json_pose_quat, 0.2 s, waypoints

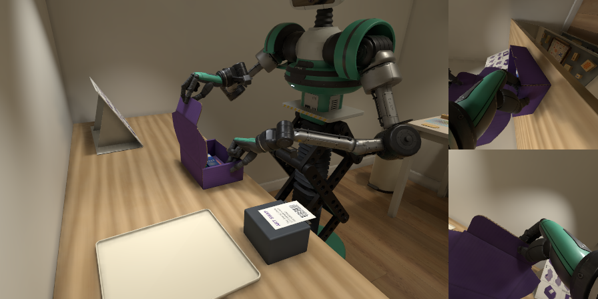R 546 -27 266, 67 0 -74, 74 0 67, 0, tips 15 40 124, 24 52 126, 3 53 124, -10 43 56, -22 42 51. L 449 111 58, 64 -13 -76, 9 99 -10, 3, tips 16 -39 124, 22 -57 125, 8 -57 125, -10 -43 56, -22 -42 51. Base. Camera 830 833 475, -40 -83 -39, -90 44 1
{"right": {"position": [0.546, -0.027, 0.266], "rotation": [0.252, 0.660, 0.660, 0.254], "gripper": 0.000, "thumb": [0.015, 0.040, 0.124], "index": [0.024, 0.052, 0.126], "middle": [0.003, 0.053, 0.124], "ring": [-0.010, 0.043, 0.056], "little": [-0.022, 0.042, 0.051]}, "left": {"position": [0.449, 0.111, 0.058], "rotation": [0.343, 0.024, 0.937, -0.060], "gripper": 0.003, "thumb": [0.016, -0.039, 0.124], "index": [0.022, -0.057, 0.125], "middle": [0.008, -0.057, 0.125], "ring": [-0.010, -0.043, 0.056], "little": [-0.022, -0.042, 0.051]}, "base": [0.000, 0.000, 0.000]}

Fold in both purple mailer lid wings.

{"right": {"position": [0.548, -0.028, 0.253], "rotation": [0.305, 0.637, 0.638, 0.307], "thumb": [0.019, 0.072, 0.107], "index": [0.018, 0.032, 0.116], "middle": [0.005, 0.039, 0.117], "little": [-0.021, 0.041, 0.052]}, "left": {"position": [0.449, 0.111, 0.057], "rotation": [0.342, 0.024, 0.938, -0.060], "gripper": 0.000, "thumb": [0.019, -0.070, 0.107], "index": [0.020, -0.041, 0.118], "middle": [0.005, -0.039, 0.115], "little": [-0.021, -0.041, 0.052]}}
